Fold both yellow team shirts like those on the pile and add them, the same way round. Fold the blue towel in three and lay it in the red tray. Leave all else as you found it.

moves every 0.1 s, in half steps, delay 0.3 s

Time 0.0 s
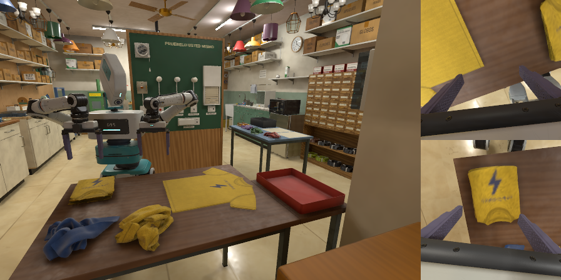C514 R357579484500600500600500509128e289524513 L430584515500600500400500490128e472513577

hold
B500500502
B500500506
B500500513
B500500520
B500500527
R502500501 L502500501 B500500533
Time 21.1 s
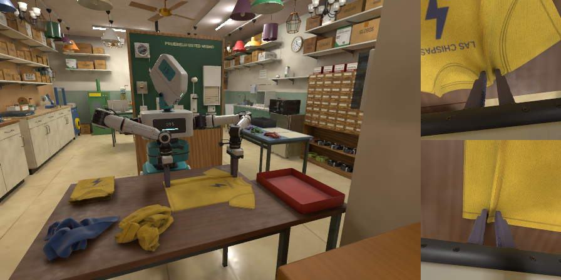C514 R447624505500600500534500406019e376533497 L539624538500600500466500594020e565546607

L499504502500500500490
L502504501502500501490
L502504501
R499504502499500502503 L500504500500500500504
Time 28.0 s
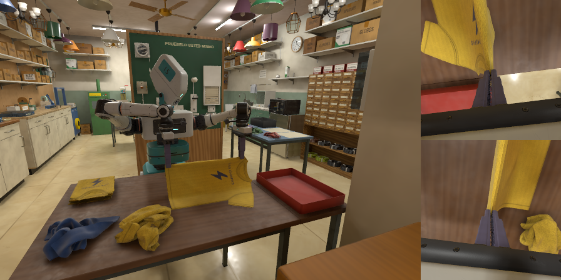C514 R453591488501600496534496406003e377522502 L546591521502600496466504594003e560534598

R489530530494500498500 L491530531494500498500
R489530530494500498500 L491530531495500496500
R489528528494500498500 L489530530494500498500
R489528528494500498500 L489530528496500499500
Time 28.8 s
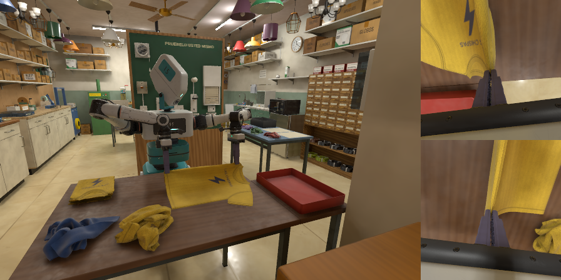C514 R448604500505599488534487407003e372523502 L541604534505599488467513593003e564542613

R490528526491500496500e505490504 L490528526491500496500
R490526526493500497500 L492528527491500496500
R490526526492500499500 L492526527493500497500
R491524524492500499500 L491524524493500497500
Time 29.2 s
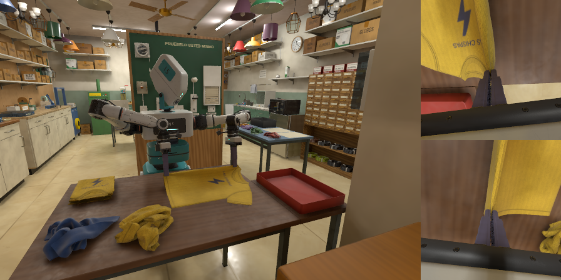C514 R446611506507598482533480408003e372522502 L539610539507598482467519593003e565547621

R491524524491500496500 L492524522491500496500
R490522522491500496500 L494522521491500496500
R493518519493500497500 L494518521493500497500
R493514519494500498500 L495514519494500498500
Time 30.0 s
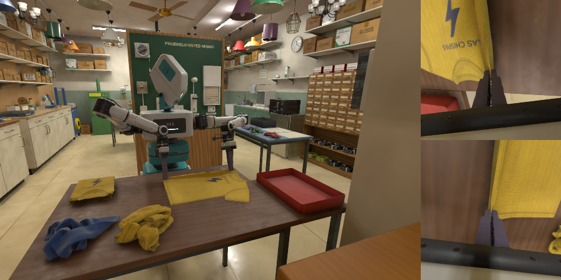C514 R443620516511595470532468411003e378522502 L536620549511595470468532589003e563554636

R495504509 L498506510496500499500
R499502504497500501500
hold
hold
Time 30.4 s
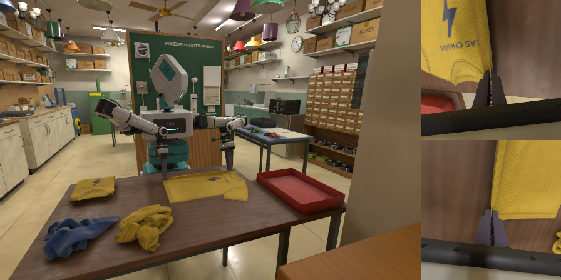C514 R441622519512594468532466411003e380522502 L535622552512594468469534589003e562556640

hold
R499500502500500500510 L500498500500500500510
R499498502502500501517 L499498502500500500517
R499496504 L499496504502500501500
R499494504502500501527 L499494504502500501527
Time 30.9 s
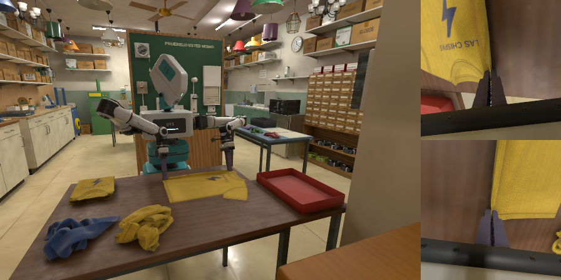C514 R441622519511594468532466412003e381522502 L535622553512594468469534589003e562556641

R499494504 L499494504
R499492502502500501506 L499492504502500501503
R499486502504500501500 L500486500504500501500
R501482498504502501503e485486505 L501480498504500501503
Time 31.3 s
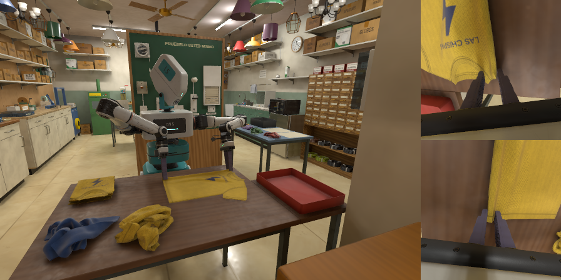C514 R441621520511594469532467411030e380522502 L534621553511594469468533589030e562556641

R501476496506500502500e482486508 L501476496506500502500
R502474494506500502504e479488505 L501474496506500502504
R502478494506500502500 L501478496506500502500
R501484496506500502500 L501484496506500502500
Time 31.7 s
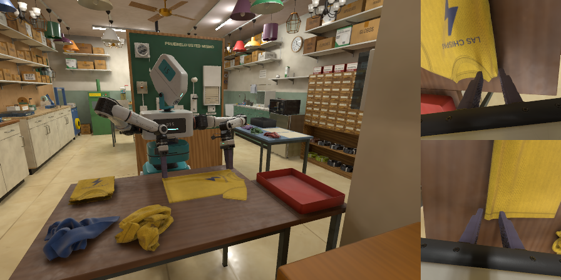C514 R441618520510595471532470410036e377519503 L534618553510595471468531590036e562555639

R501490498
L498496499
hold
L500500500
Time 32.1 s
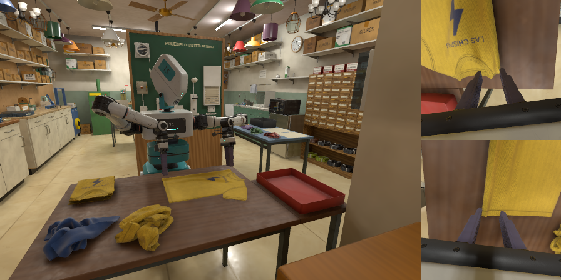C514 R441613519509597476533474409040e374518504 L535613553509596475468526591040e563553636

hold
hold
L502502501
hold
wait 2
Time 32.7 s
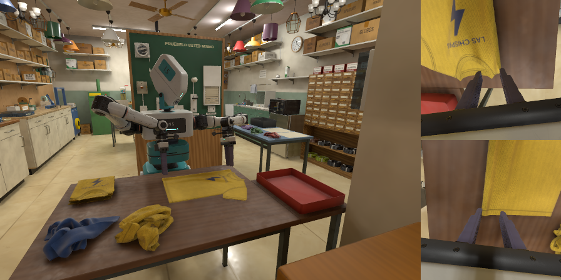C514 R441613519509597475533474409040e374518504 L535613553509596475468526591040e563553636

R504502491506500502500 L504502491506500500500
R508504478509500504500 L507504477510500502500
R516506457511500504500 L514506456511500504500e508468443
R522506442511500504500 L520506441511500504500e508466433
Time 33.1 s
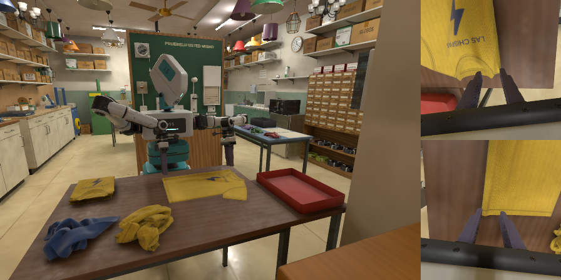C514 R442613519508597477533475409040e374519503 L535614552509597477468525591040e564553634

R527506429511500504500 L525504426509500504500
R530508419510500502500 L526508418509500504500
R532508416510500502500 L528508414509500504500
R531508418509500504500 L527508416509500504500
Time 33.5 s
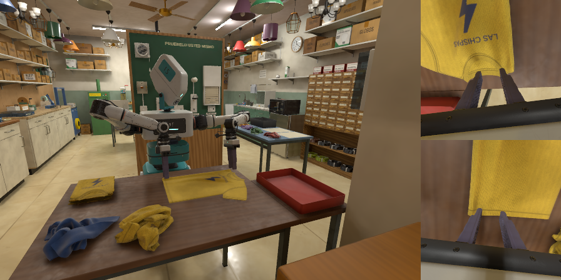C514 R446615507505599486534485407040e373524501 L539615540506599485467516593040e565546619

R528508425509500504500e533524491 L524506424509500504500
R525506434509500504500e534520494 L523506434509500504500
R518504453507500503500 L516504451509500504500
R513502471507500503500 L511502470507500503500
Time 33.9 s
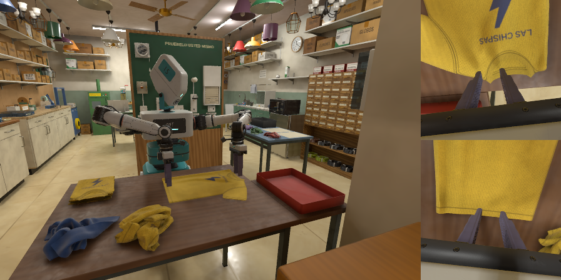C514 R453617489502600494534494406040e378531498 L545617522502600494467507594040e563543599

R506500485 L505500487504500501500
L501500496
R500500500
hold
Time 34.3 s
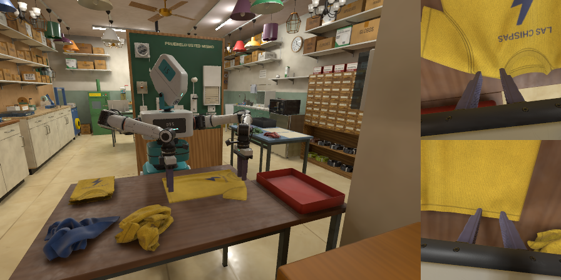C514 R455617482500600500534500406040e383534497 L547617515500600500467500594040e560543589

hold
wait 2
L500498500
hold
hold
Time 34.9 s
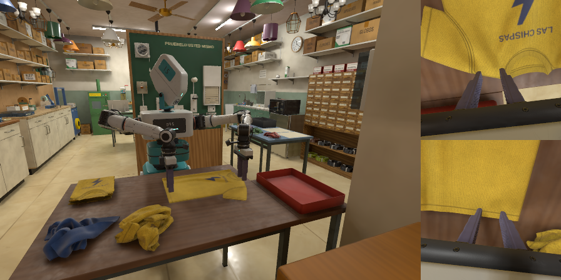C514 R455617482500600500534500406040e383534497 L547617515500600500467500594040e559543589

hold
R500508500 L500508500
R500516500 L500516500
R499526502 L500526500
R499530502 L498530499
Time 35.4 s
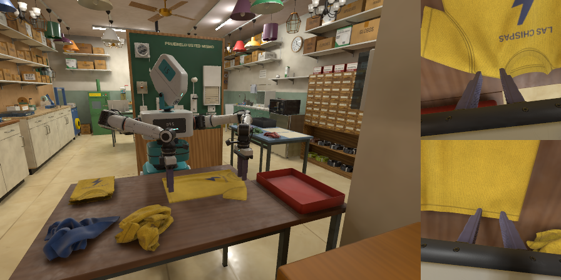C514 R455617482500600499534499406040e383534497 L547617515500600500467500594040e559543589

R499526502 L498528499e499502497
R499520502 L498520499
hold
L500504500501500498497
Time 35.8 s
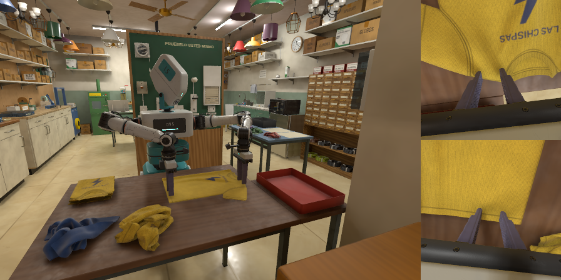C514 R455623482500600500534500406040e384537497 L547623515500600500467500594040e559544588

R500506500502500501490 L500504500501500498490
R500506500502500501490 L500504500500500500490
R502504501500500500490 L500504500499500502490
L500504500500500500496
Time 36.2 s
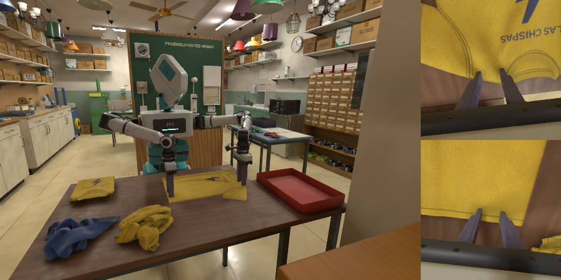C514 R455624482500600500534500406040e384538496 L547624515501600500467500594040e559544587

L500504500500500500504
R500506500500500500504
R500506500500500500497 L500504500500500500497
hold
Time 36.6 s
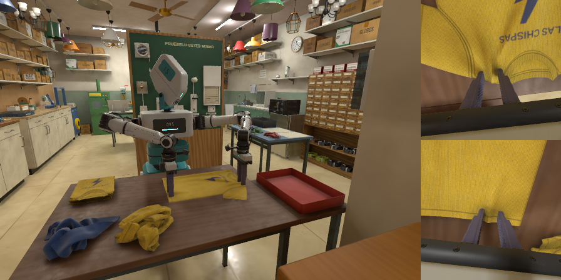C514 R455624482500600499534500406031e384538497 L547624515500600500467500594031e559544588

hold
hold
R500504500503500499492 L502504501500500500492
hold
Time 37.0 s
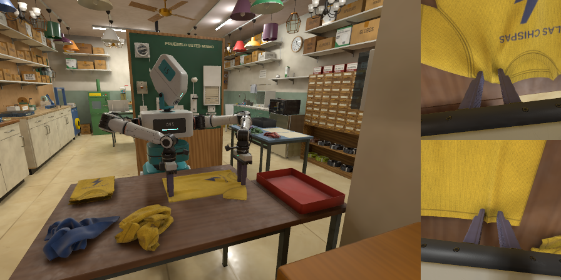C514 R455624482500600499534499406028e384538497 L547624515500600500467500594028e559544588

R498504499500500500503 L501502498500500500503
hold
hold
hold
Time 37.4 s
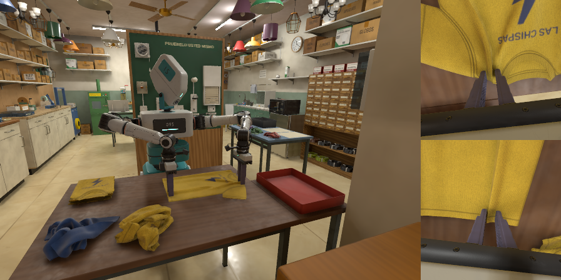C514 R455624482500600500534500406020e384538496 L547624515500600500467500594020e559544588

R500504500500500500490 L502502501500500500490
R500504500500500500490 L502502501500500500490
R500504500500500500490 L500502500500500500490
R500504500500500500504
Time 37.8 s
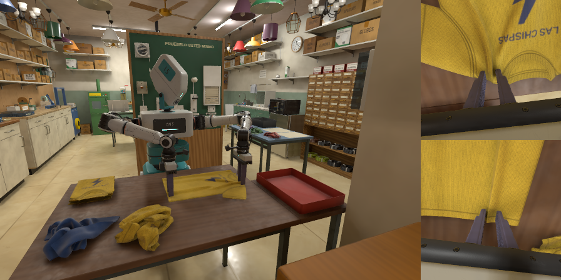C514 R455624482500600500534500406023e384538496 L547624514500600500467501594023e559544588

hold
L500502500500500500504
R500504500502500501497 L500502500500500500497
hold
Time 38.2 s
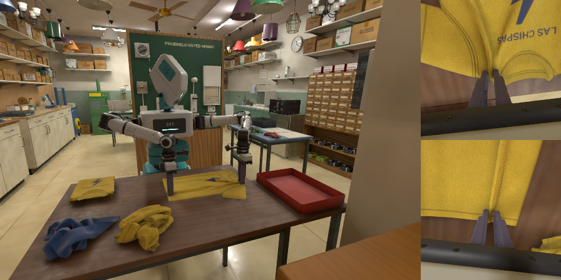C514 R455624482500600500534499406013e384538496 L547624515500600500467500594013e559544588

hold
hold
hold
hold
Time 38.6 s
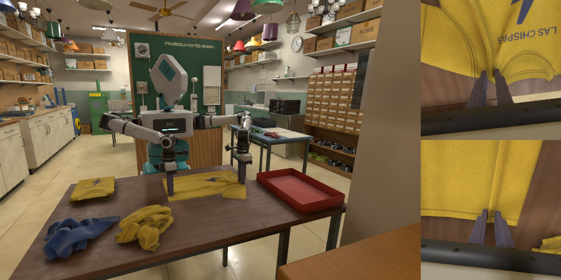C514 R455624482500600500534500406017e384538496 L547624515500600500467501594012e559544588

R498504499500500500496 L502502501500500500496
hold
R500504500500500500503 L501502498500500500503
hold
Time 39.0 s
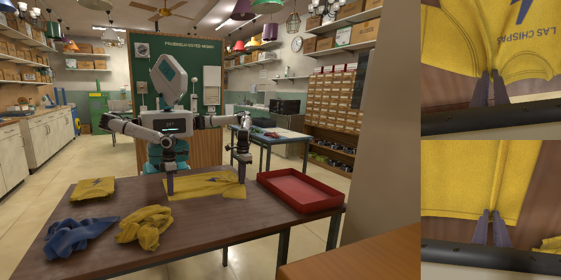C514 R455624482500600500534500406005e384538496 L547624515500600500467501594004e559544588

R498504499500500500495 L500502500501500498495
hold
hold
hold
hold
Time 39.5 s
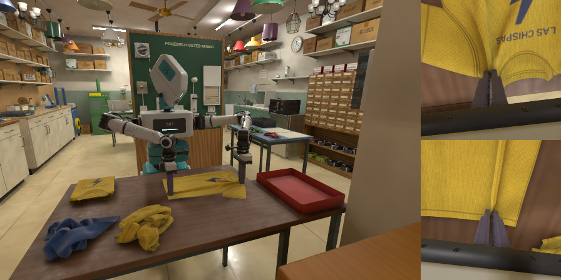C514 R455624482500600500534500406006e384538496 L547624515501600500467501594005e559544588

hold
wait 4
R498496499 L500496500
R497488501 L501486503
R497476503 L500474504
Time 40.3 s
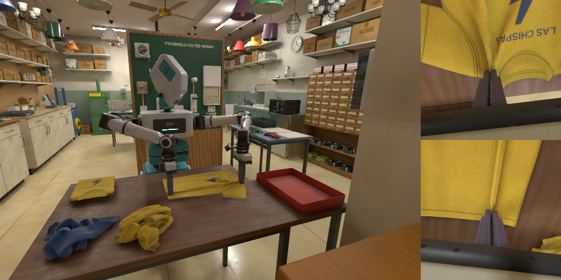C514 R455624482500600500534500406004e384538496 L547624515501600500467501594003e559544588

R496464505 L500464506
R495456507 L499456508
R495454509 L498452510
R495454509 L498454512
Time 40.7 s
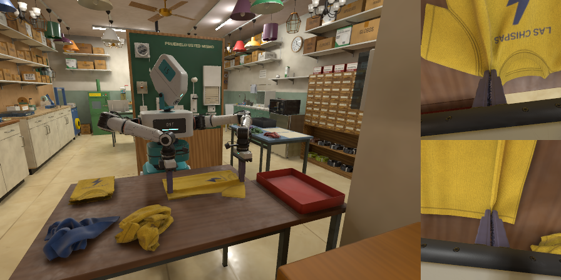C514 R455619483500600500534500406004e382536497 L547619516501600500467501594003e560543589

R495456509e495472509 L497456514
R493458512 L496460516
R494460517 L496460518
R492460522 L492460521e500480517
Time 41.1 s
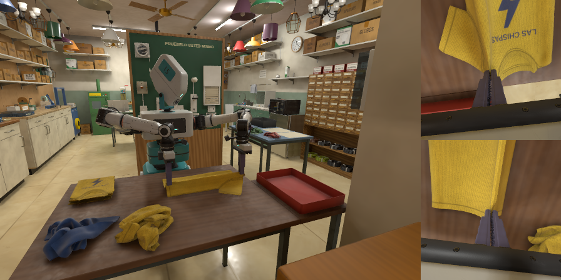C514 R454609485500600500534500406004e380530498 L546609518501600499467501594003e560540592

R491460524 L491460524
R489460528 L489460530
R488462532 L490462533
R488466532 L490466533
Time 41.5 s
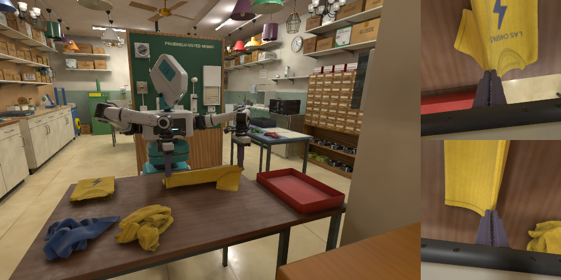C514 R452600489501600500534500406004e378525500 L545600523501600499467501594003e560536596

R488470532 L488470532
R487472536 L487472534502500501500
R485474539 L485474539
R483476545 L483474545
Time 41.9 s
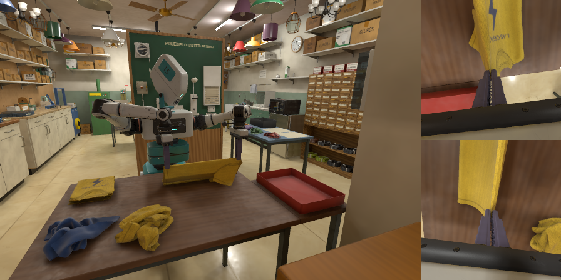C514 R450593496501600500534500406004e374521502 L542593530501600499467501594003e561535602

R482476549e486476514 L484476549
R481476551 L484478549
R482478549 L484480549
R483482545 L485482546
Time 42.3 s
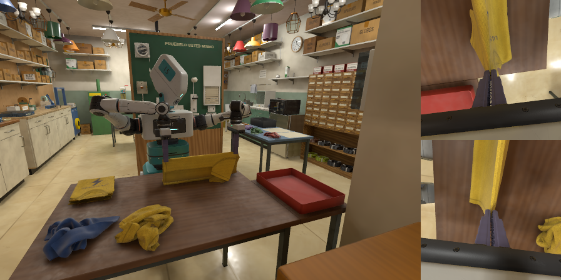C514 R446587506501600500534499406004e371517505 L539587539501600499467501594003e562535609

R488486538 L485486539
R489490528 L489490528e499494521
R493494519 L494494517e499496515
R496496509 L497496507
